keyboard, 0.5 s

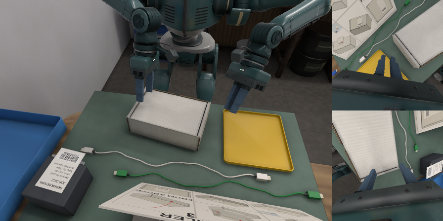R -71 443 480, -8 95 -31, -29 -32 -90, 66. L 183 443 415, -36 80 -49, -41 33 85, 14. Base. Camera 585, -1 74 67, 100 1 0

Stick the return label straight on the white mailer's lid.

R> a90 r5 s47 k19 q1 j6 x7 L> a16 r1 s6 i8 e14 l12 x5
